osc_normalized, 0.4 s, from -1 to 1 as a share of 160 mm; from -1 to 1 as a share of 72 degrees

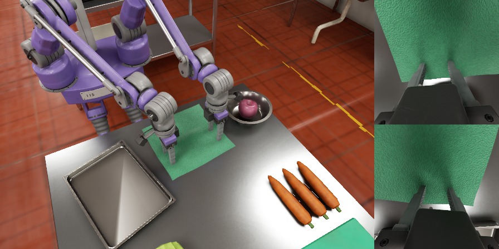R 515 102 814, 0 0 -100, 100 8 0, 43. L 499 292 814, 0 0 -100, -100 -8 0, 43. Camera 1007 -34 1576, -59 25 -77, 43 90 -4

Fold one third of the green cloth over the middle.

[-0.003, 0.023, -0.004, 0.000, 0.000, 0.000, 0.13, -0.002, 0.016, -0.006, 0.002, 0.001, -0.001, 0.12]
